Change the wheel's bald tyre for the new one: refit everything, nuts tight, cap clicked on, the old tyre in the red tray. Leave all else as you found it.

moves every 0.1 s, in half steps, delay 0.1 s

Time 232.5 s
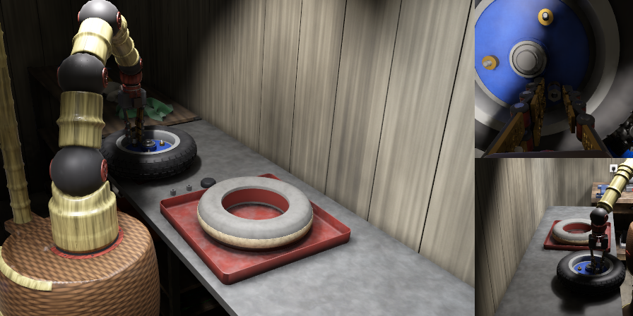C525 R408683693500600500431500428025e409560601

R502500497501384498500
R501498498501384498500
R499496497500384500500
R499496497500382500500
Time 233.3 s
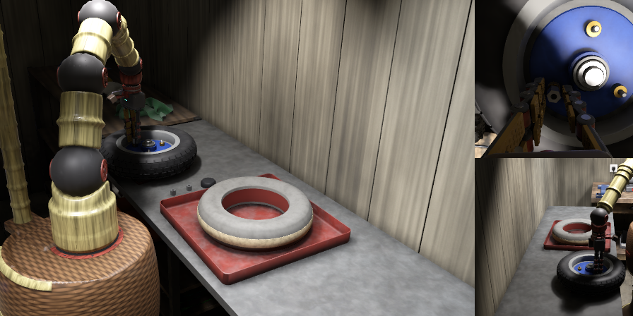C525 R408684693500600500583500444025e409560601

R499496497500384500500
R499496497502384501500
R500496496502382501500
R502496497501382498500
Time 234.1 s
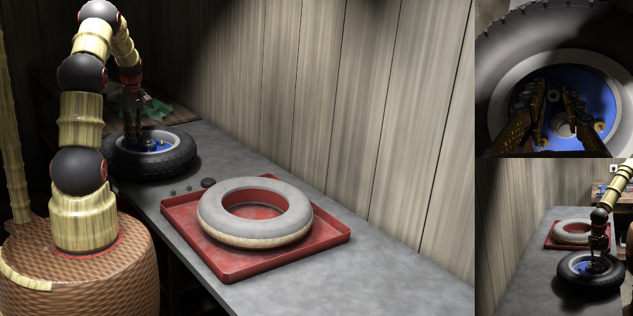C525 R408684693500600500541500591025e409560601

R500496496500384500500
R502496497502382501500
R501496498502382501500
R499496497501384498500
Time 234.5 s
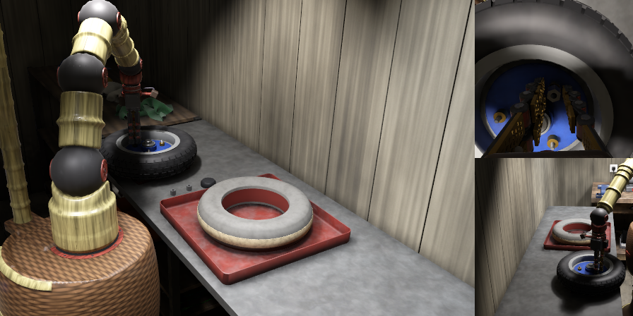C525 R408684693499600500456500590025e409560601

R499496497501392498475
R500498496500432500500
hold
R502496497502496501500
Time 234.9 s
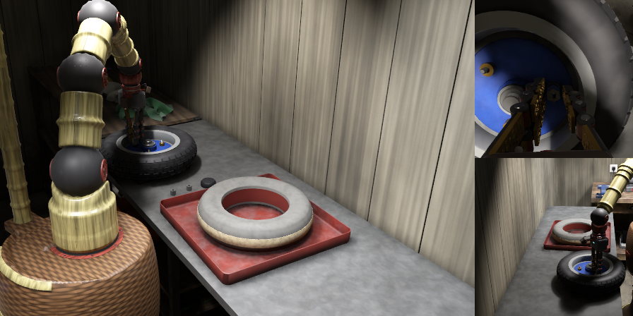C525 R408684693500600500412500547025e409560601

hold
R499496497500500500500
hold
hold
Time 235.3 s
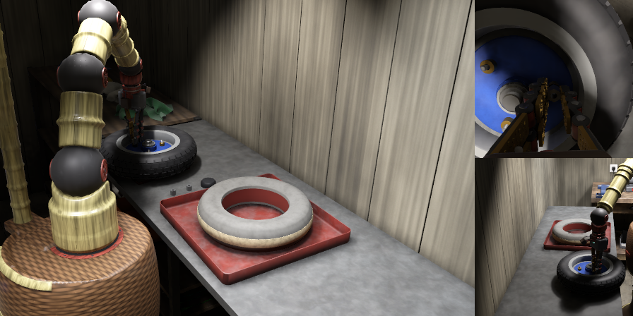C525 R408684693500600500411500546017e409560601

hold
hold
R500496496500548500500
R502496497500598500500
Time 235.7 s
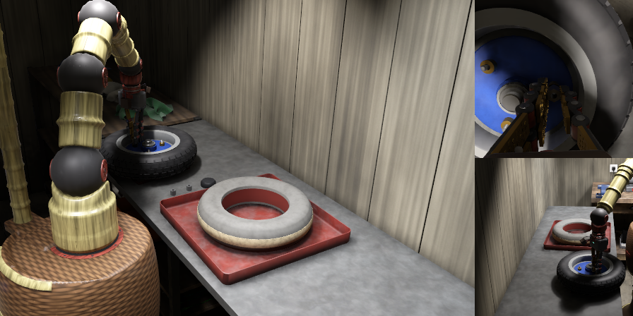C525 R408684693500600500413500550016e409560601

R502496497500616500500
R502496497500616500500
R502496497500616500500
R502496497500616500500
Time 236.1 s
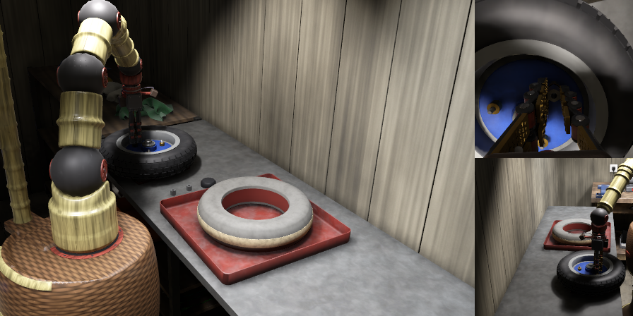C525 R408684693500600500481500598016e409560601

R502496497500616500500
R502496497500618500500
R502496497500618500500
R502496497500616500500
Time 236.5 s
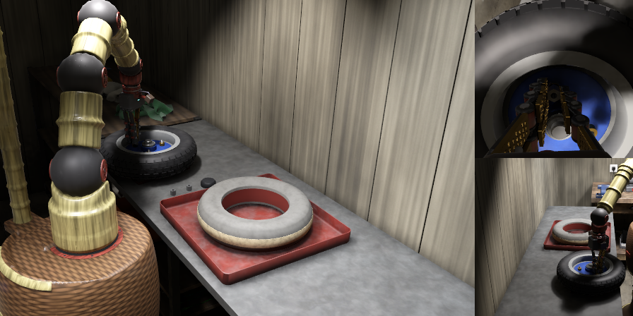C525 R408684693500600500563500578016e409560601

R502496497500616500500
R502496497500616500500
R502496497500616500500
R502496497500618500500
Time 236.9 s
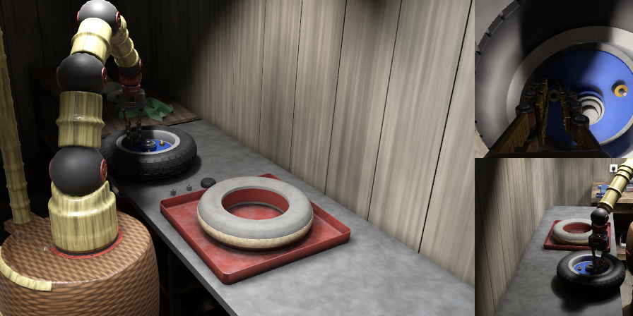C525 R408684693500600500600500502016e409560601

R502496497500618500500
R502496497502616501500
R502496497502616501500
R502496497500618500500
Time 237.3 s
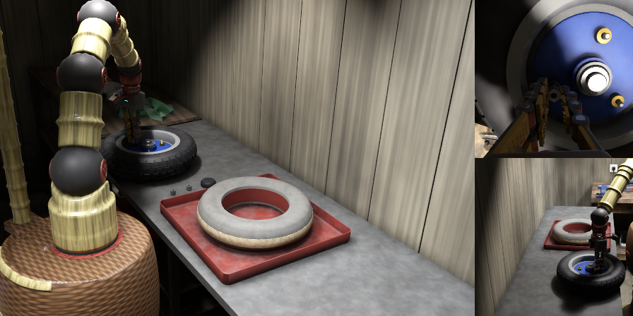C525 R408684693500600500566500425016e409560601

R502496497500618500500
R502496497500616500500
R502496497500616500500
R502496497500616500500
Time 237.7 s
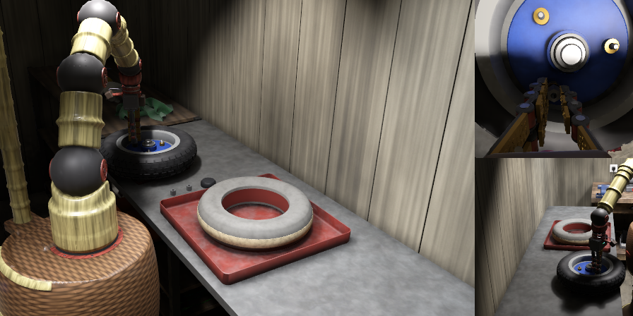C525 R408684693500600500484500401016e409560601

R502496497500616500500
R500496496500610500510
R500496496500570500509
hold
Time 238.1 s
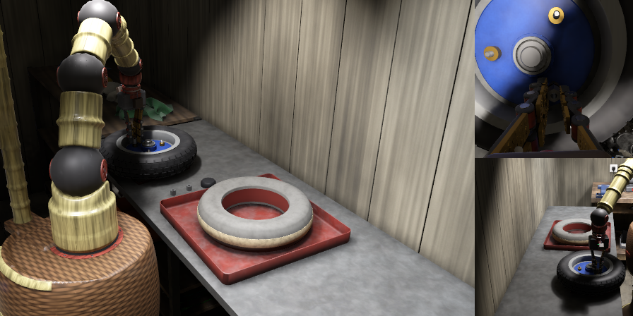C525 R408684693500600500418500443016e409560601

hold
hold
hold
R501496498500492500500
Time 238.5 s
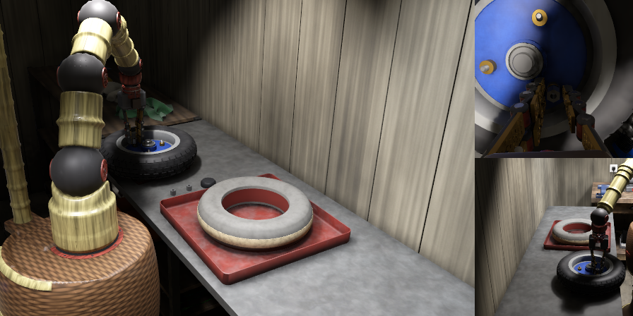C525 R408684693500600500416500446025e409560601

R501496498502452501500
R502494497502408501500
R501492494500388500500
R500492496500384500500
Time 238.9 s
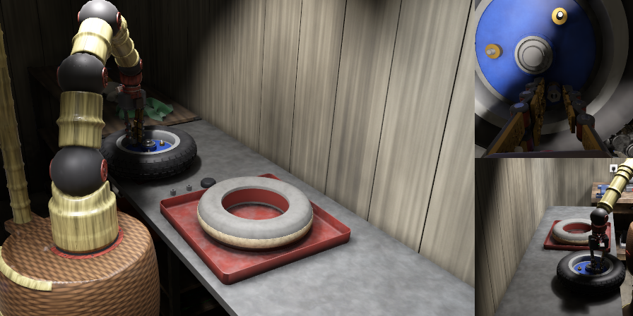C525 R408684693500600500448500415025e409560601

R501494498500384500500
R501496498500384500500
R499496497502382501500
R500496496502382501500
